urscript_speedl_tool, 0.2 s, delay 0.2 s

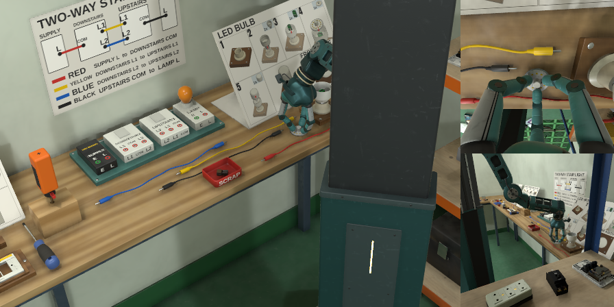R 128 1220 1708, 0 100 0, 100 0 9, 21, tips 0 -19 152, 16 9 152, -16 9 152. Base. Camera 1240, -4 61 79, 100 6 0

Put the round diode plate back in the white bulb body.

speedl(in_tool([0.000, 0.000, 0.000, 0.00, 0.00, 0.00]), a=5)
rq_move(236)
set_thumb([0.000, 0.012, 0.000])
set_index([-0.005, -0.003, 0.000])
set_middle([0.005, -0.003, 0.000])
set_base([0.000, 0.000, 0.00])
